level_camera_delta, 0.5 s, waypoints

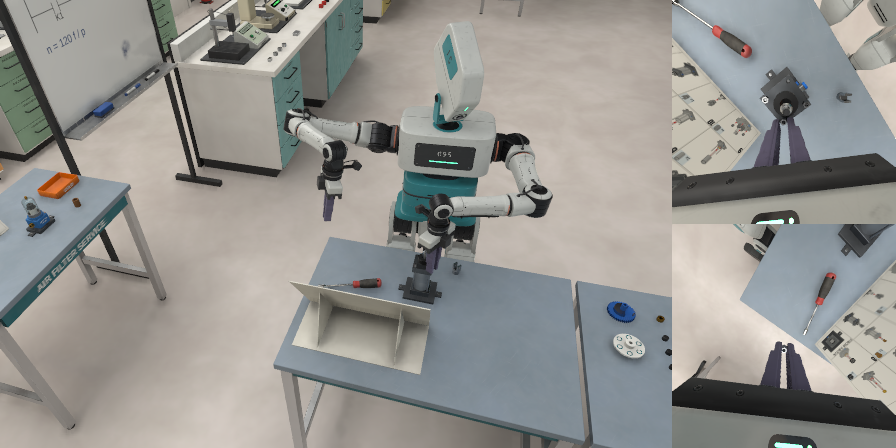R -60 1088 1300, -13 99 -3, 21 0 -98, 9. L 287 1185 1140, 0 100 0, 72 0 69, 14. Base. Camera 1348, -2 65 76, 100 3 0

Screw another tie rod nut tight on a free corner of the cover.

R501500499500500500491 L503500503500442500488 B500500500
